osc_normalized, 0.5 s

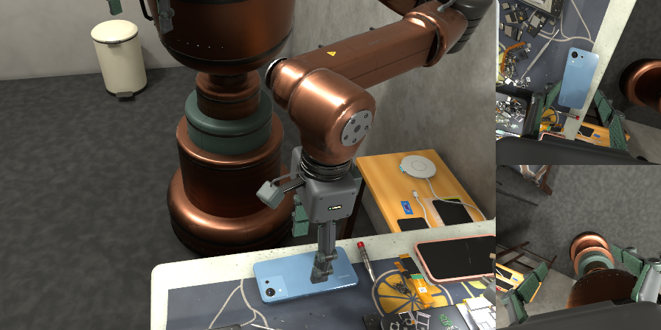R 350 54 236, 0 0 -100, 0 -100 0, 138. L 523 578 60, 0 0 -100, -66 -75 0, 80. Camera 897 726 603, -60 -43 -68, -59 81 0

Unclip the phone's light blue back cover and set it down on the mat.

[0.000, 0.000, 0.000, 0.000, 0.000, 0.000, -1.00, 0.040, 0.006, -0.193, -0.001, 0.001, -0.015, 0.15]
